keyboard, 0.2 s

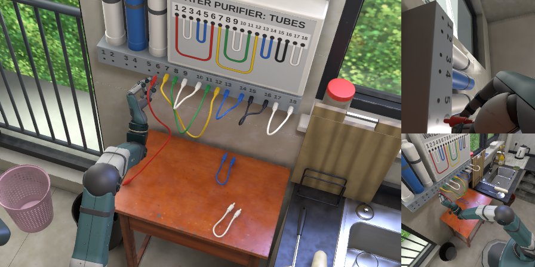R -108 1221 1203, 63 -42 65, -64 -76 12, 3, tips 16 33 125, 16 58 126, 7 45 63. Base. Camera 1649, 3 78 63, 100 -4 0

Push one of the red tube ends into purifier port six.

> x3
